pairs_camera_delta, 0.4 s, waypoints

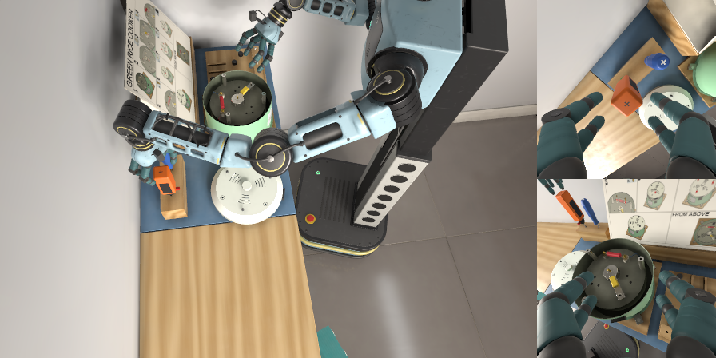R -61 -386 1255, -60 71 38, -45 -69 57, 85, tips 19 -50 131, 19 51 131, -19 50 131, -19 -51 131. L -295 -32 1047, -2 43 90, 61 -71 35, 62, tips 19 39 131, 19 -39 131, -19 -39 131, -19 39 131. Base. Camera 1971, 2 -43 -90

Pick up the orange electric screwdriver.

R: position x=+15 y=-19 z=-2 rotation rx=-1.5 ry=-12.5 rz=-5.5 grip=+14 thumb thumb_x=+0 thumb_y=-7 thumb_z=+0 index index_x=+0 index_y=+7 index_z=+0 middle middle_x=+0 middle_y=+7 middle_z=+0 ring ring_x=+0 ring_y=-6 ring_z=+0 | L: position x=+0 y=+26 z=+55 grip=-26 thumb thumb_x=+0 thumb_y=-15 thumb_z=-2 index index_x=+0 index_y=+21 index_z=-3 middle middle_x=+0 middle_y=+21 middle_z=-3 ring ring_x=+0 ring_y=-21 ring_z=-3 | base forward=+0 left=+0 turn_left=+0.0
